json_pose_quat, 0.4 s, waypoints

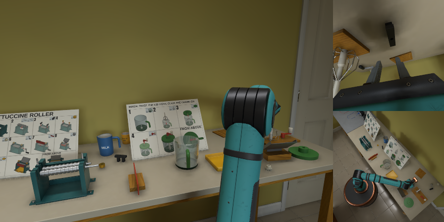R 525 -698 82, 62 -27 -74, 40 92 0, 38. Base. Camera -181 274 472, 84 -49 -23, -51 -86 -3
{"arm": {"position": [0.525, -0.698, 0.082], "rotation": [0.353, 0.190, 0.913, -0.073], "gripper": 0.038}, "base": [0.000, 0.000, 0.000]}

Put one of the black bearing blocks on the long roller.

{"arm": {"position": [0.486, -0.658, 0.082], "rotation": [0.302, 0.197, 0.931, -0.064]}}
